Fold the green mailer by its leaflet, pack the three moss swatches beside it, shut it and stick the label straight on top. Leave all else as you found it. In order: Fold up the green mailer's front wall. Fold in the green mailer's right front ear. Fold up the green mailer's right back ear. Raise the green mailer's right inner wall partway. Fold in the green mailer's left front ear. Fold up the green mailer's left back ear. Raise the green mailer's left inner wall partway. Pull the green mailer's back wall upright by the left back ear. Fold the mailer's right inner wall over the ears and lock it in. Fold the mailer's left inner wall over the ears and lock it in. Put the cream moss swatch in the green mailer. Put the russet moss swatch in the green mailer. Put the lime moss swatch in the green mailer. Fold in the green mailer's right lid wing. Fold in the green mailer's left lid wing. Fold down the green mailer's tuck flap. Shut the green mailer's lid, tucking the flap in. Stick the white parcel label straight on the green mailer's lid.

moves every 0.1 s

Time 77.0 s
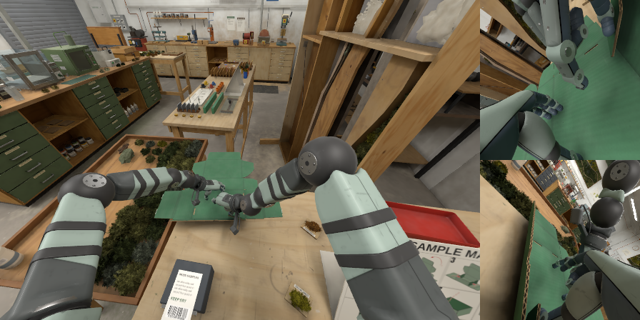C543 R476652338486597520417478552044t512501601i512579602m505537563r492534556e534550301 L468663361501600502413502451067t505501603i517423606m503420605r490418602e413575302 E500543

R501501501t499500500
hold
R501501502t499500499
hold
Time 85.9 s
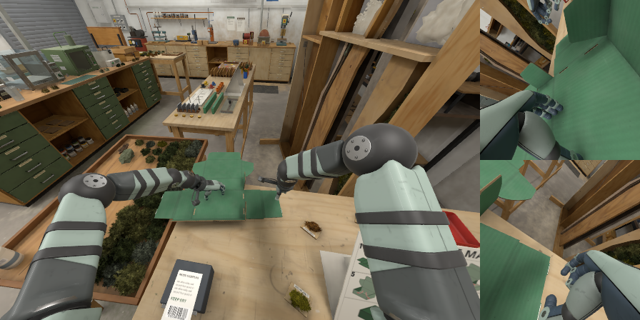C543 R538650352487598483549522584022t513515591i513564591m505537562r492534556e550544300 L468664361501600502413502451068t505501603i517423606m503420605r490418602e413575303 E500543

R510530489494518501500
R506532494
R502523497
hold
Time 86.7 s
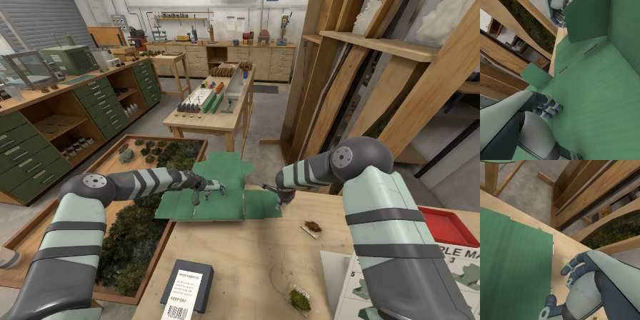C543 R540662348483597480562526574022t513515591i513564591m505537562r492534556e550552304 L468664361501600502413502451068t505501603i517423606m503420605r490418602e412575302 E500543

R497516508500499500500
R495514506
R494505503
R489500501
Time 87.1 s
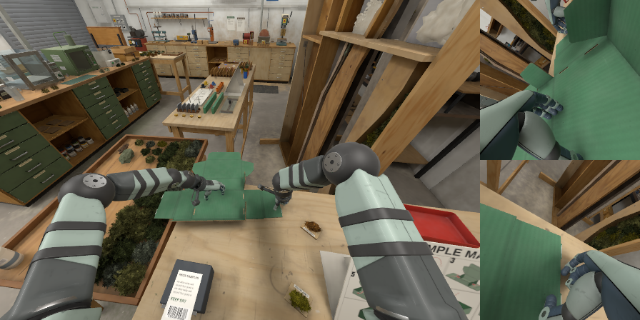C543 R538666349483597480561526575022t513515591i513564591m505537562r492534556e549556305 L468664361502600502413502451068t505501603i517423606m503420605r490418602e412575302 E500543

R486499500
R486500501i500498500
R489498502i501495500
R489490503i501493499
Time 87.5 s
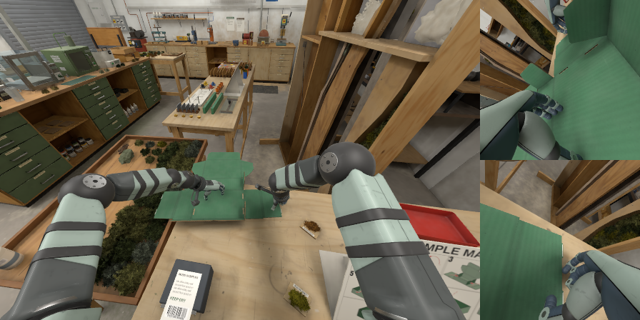C543 R536665349484597480562526574026t513515591i512570593m505537562r492534556e546556305 L467664361502600503413503451068t505502603i517424606m503420605r490418602e412575303 E500543

R488481503i501491499
R485477502i502489498
R489478501i500497499
R487480501i500502500
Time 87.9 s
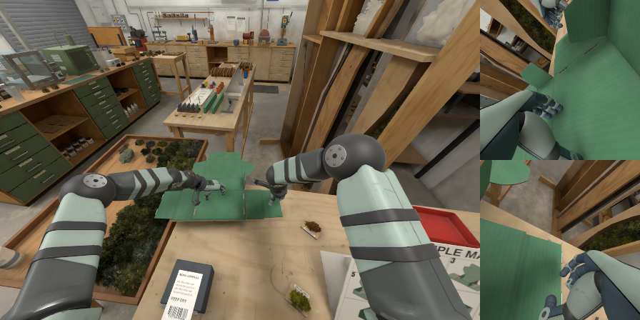C543 R532656349484597480561526575021t513515591i514561591m505537562r492534556e545549303 L468664361501600502413502451068t505501603i517423606m503420605r490418602e413575303 E500543

R486483501
R490490501
R498497501
R515498501
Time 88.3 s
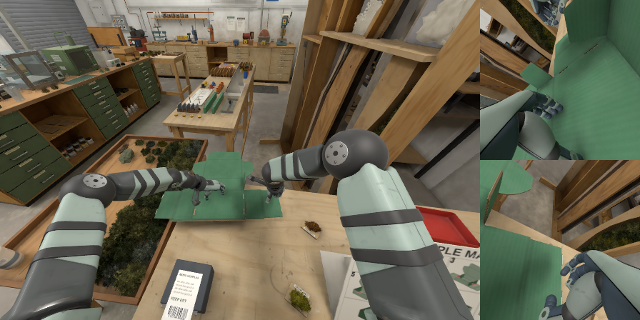C543 R529652349484597480561526575022t513515591i514563591m505537562r492534556e544546301 L468664361501600502413502451068t505501603i517423606m503420605r490418602e413575303 E500543

R529498502
R528511502
R519527501
R512535501
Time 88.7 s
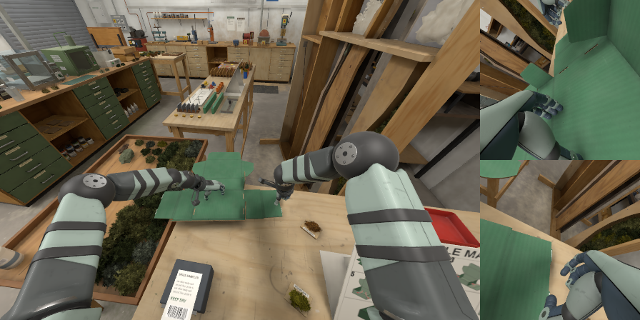C543 R539658350483597480561526575022t513515591i514563591m505537562r492534556e549548302 L468664361501600503413503451068t505501603i517423606m503420605r490418602e412575303 E500543

R510534501
R505522501
R497510501
R486502501
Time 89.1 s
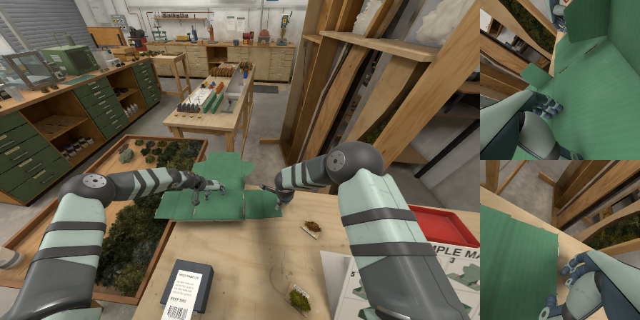C543 R540665349483596480561526575022t513515591i514563591m505537562r492534556e550555305 L468664361502600502413503451068t505501603i517423606m503420605r490418602e412575302 E500543

R480498501
R482486501
R483472502
R478461503i501494499
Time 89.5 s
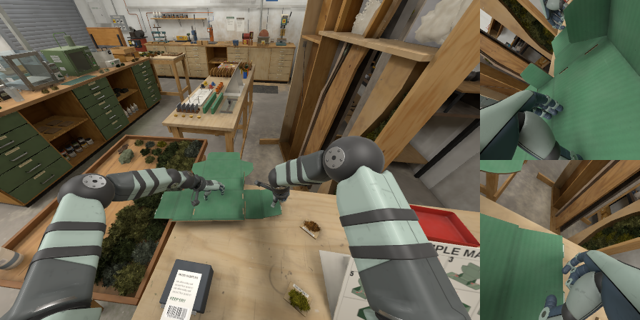C543 R534657349484597480562526574025t513515591i513568592m505537562r492534556e546551304 L467664361502600503413503451068t505502603i517424606m503420605r490418602e411575303 E500543

R473456502i501493499
R467457502i501493499
R464461501i501494499
R461467500i501495499
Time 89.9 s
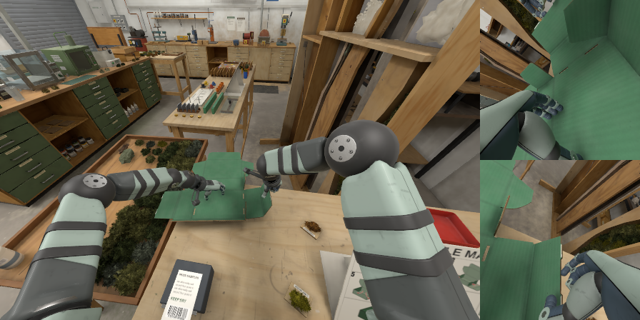C543 R522640349484597480561526575022t513515591i514563591m505537562r492534556e541540298 L468664361502600502413503451068t505502603i517423606m503420605r490418602e412575302 E500543

R459472500
R458479500
R458485500
R462492500500500501500
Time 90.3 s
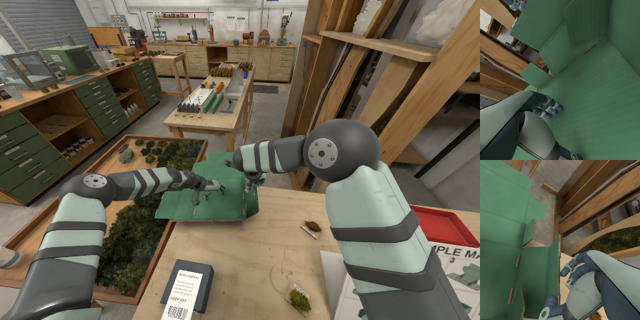C543 R505632349484597480561526575021t513515591i514561591m505537562r492534556e530538294 L468664361502600502413502451068t505501603i517423606m503420605r490418602e413575303 E500543

R468496501i500499500
R481499501i500501500
hold
Ri500502500
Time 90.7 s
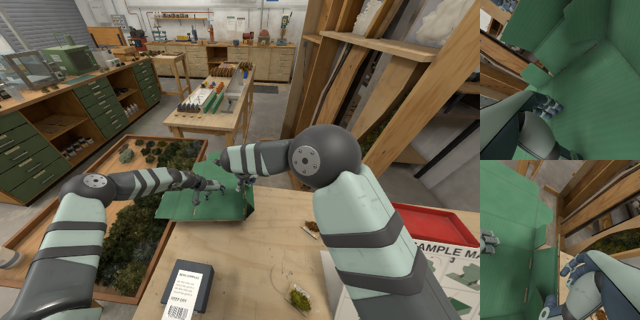C543 R499631349483597480561526575021t513515591i514561591m505537562r492534556e525539293 L468664361501600502413502451068t505501603i517423606m503419605r490418602e413575303 E500543

hold
hold
R522503501i499501501
R543505501500501500500
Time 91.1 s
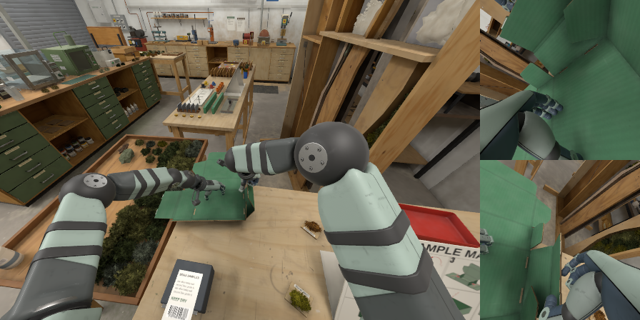C543 R505632349483597480561526575022t513515591i514563591m505537562r492534556e528538293 L468664361501600502413502451068t505501603i517423606m503419605r490418602e413575303 E500543

R553507501i499501501
R549506501
R541494501
R530482502500498499500
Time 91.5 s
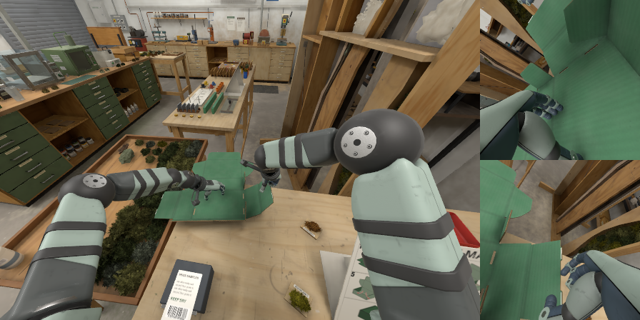C543 R523631349483597481561526575022t513515591i513564592m505537562r492534556e541534294 L468664361502600502413502451068t505501603i517423606m503420605r490418602e412575302 E500543

R512483506503488498500i500500499
R496491510507477498500e508493495 L496521492
R488496513508471498500 L496511492
R487497513509470498500 L496499492
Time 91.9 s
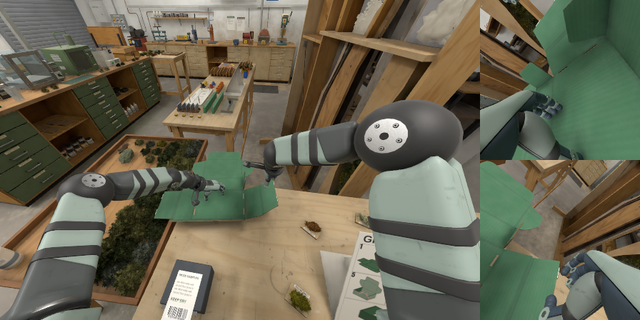C543 R522627352491598485534517592022t513515591i513564591m505537562r492534556e545530290 L467663359501600501413501451069t507501604i517420606m503418605r490418602e412574301 E500543

R488497511509470497500 L495486493
R488495508509471497500 L492472493t503496501i500503500m501504501r500503500
R485496506510471498500 L486463491500498500500t501491501i500506500m500504500
R483501504509472499500t500498500i500502500 L480464489500496500500t500499500i500499500m500501500r500501500
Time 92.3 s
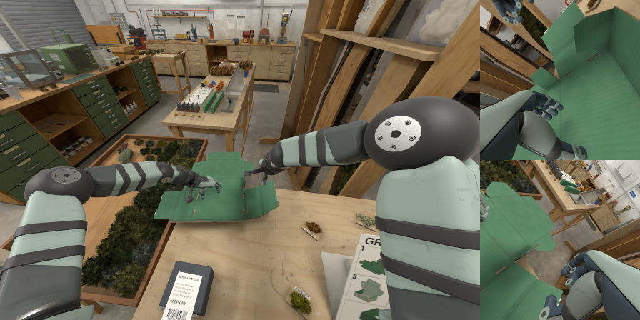C543 R516625356499600497493503600022t513515591i513564591m505537562r492534556e547529288 L463652356500600500414500449061t513496605i518424606m503422605r490421602e407566297 E500543

R488504503505481499500t498494500i499506500 L486478493i500499500r500501500
Rt499491504i499509504 L494493497t500504499
Rt500489508i500509508 L500501500
R501501499t501489511i500511511 L501500500t500501500
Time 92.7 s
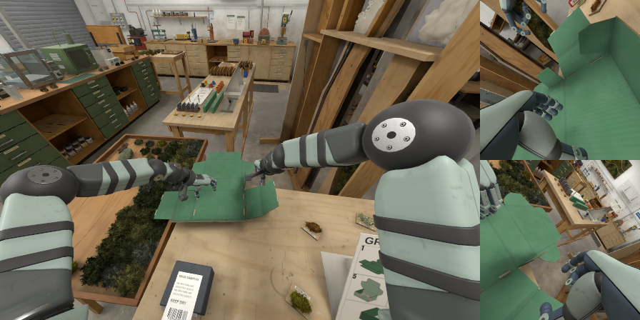C543 R514626357500600499481501598038t513504597i513574597m505537562r492534556e548530289 L460649355500600500415500448066t513499604i518422606m503421605r490421602e404562294 E500543

Rt501493509i500506509
Ri500504505
Rt500499502i500501502
Rt499499501
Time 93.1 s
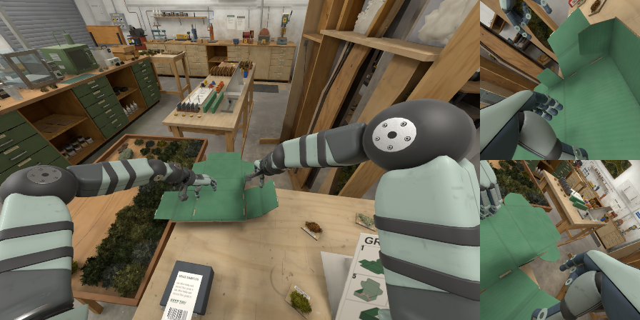C543 R514626357500600499481501598047t513499604i512581604m505537562r492534556e548530289 L460649355500600500415500448066t512500605i518422606m503421605r490421602e404562294 E500543

R501500499t499499499i500499499
R502499498t500503495i500495495 L502500500
R503498497501500500500t500506492i500494494 L502500500
R493502499501492500500t500502499i500503502 L493489497500498500500
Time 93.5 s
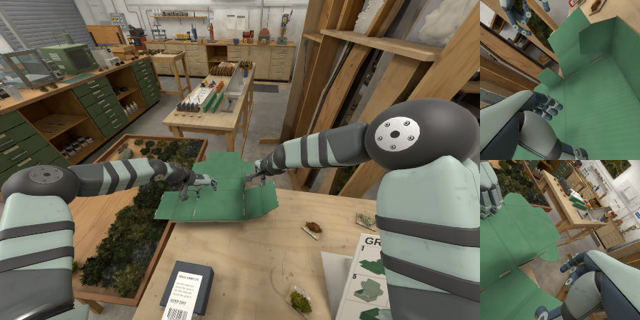C543 R514626356500600500480500598040t513503599i513575600m505537562r492534556e549529288 L460649355500600500415500448066t512500605i518422606m503421605r490421602e404562294 E500543

R478510501501480500500t500495504 L480475491500496500500
R465518501500472500500 L472468485500495500500
R459522500500470500500 L472472480500495500500
R457523500500470500500 L476483472504497498500
